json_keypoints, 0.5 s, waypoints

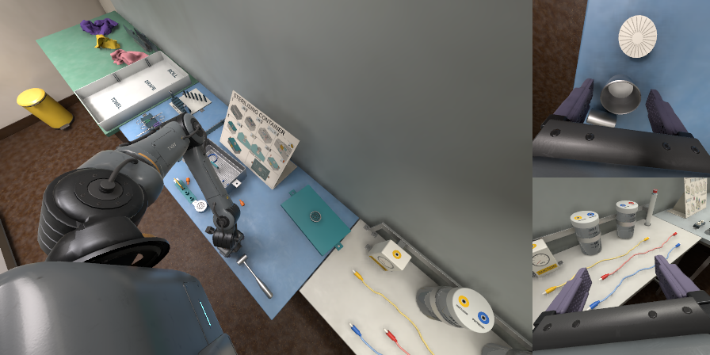R 276 -325 280, 81 -48 -35, -43 -88 21, 94. L 146 227 31, 0 0 -100, 94 33 0, 78. Base. Head 57 64. Camera 194 52 927, 25 37 -90, 84 -55 0
{"right": {"points": [179.2, -267.5, 321.5, 300.6, -274.9, 267.9, 251.4, -375.0, 291.6]}, "left": {"points": [145.1, 227.3, 150.8, 191.9, 243.6, 31.0, 99.3, 211.0, 30.6]}, "base": [0.0, 0.0, 0.000], "head": [0.989, 1.108]}

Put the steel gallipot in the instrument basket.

{"right": {"points": [179.2, -267.5, 321.5, 300.5, -274.9, 267.9, 251.3, -375.0, 291.6]}, "left": {"points": [145.3, 227.2, 148.6, 170.0, 235.7, 28.7, 121.6, 218.7, 28.5]}, "base": [0.0, 0.0, 0.001], "head": [0.988, 1.109]}
